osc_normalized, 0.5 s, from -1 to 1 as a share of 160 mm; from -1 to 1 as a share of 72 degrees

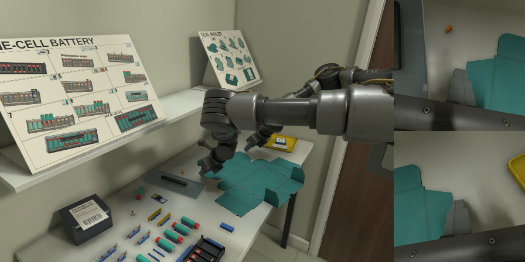R 699 -89 28, 58 5 -81, 8 -100 0, 0. L 673 237 28, 58 5 -81, 8 -100 0, 0. Base. Camera -9 839 613, 70 -59 -39, -64 -77 0

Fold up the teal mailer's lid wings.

[-0.005, 0.045, -0.070, 0.000, 0.000, 0.000, 1.00, 0.003, -0.048, -0.072, 0.000, 0.000, 0.000, 1.00, 0.000, 0.000, 0.000]
